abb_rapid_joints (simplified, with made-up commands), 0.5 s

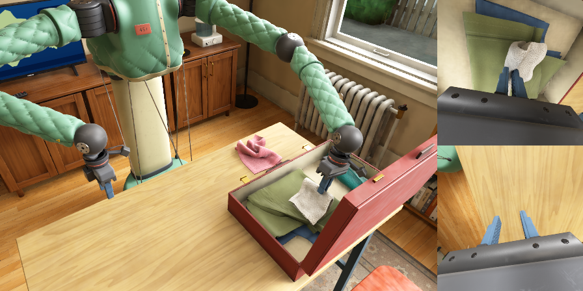R joints 89 74 -105 114 83 -75 -53, 636 -465 182, 0 0 -100, 100 8 0, 40. L joints 78 21 -92 48 99 -73 21, 1016 152 122, -1 -25 -97, -6 -97 25, 8. Torso joints 761. Base. Camera 1410 -603 939, -62 47 -63, 60 80 1
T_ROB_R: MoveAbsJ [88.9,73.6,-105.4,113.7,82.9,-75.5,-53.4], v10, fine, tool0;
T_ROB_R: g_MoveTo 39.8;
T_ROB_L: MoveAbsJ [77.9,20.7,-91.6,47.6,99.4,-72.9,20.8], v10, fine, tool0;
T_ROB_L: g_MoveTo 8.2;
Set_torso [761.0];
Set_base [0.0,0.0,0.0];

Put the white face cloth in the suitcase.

T_ROB_R: MoveAbsJ [89.0,73.6,-105.3,113.8,83.0,-75.6,-53.5], v10, fine, tool0;
T_ROB_L: MoveAbsJ [75.3,22.4,-89.0,45.0,103.2,-71.7,14.7], v100, fine, tool0;
T_ROB_L: g_MoveTo 4.6;
Set_torso [759.3];
Set_base [-0.1,-0.1,0.0];
